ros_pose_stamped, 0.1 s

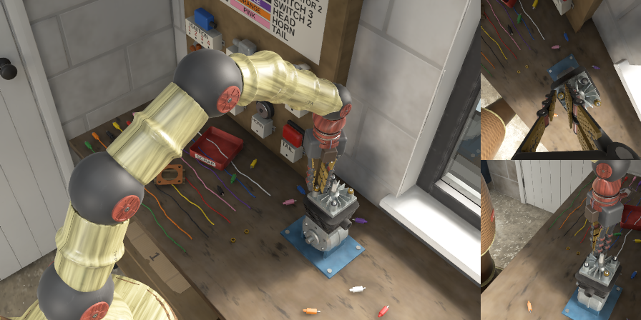R 603 -323 256, 1 0 -100, 49 -87 0, 19. Base. Camera -320 -410 1306, 65 21 -73, 32 -95 2
pose: {position: {x: 0.6025, y: -0.3226, z: 0.2565}, orientation: {x: -0.968, y: -0.252, z: -0.004, w: 0.001}}
gripper: {position: 0.0193}
base: {forward: 0.0000, left: 0.0000, turn_left: 0.000}

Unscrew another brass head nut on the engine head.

pose: {position: {x: 0.6026, y: -0.3226, z: 0.2567}, orientation: {x: -0.968, y: -0.252, z: -0.004, w: 0.002}}
gripper: {position: 0.0003}
base: {forward: 0.0001, left: 0.0000, turn_left: 0.000}
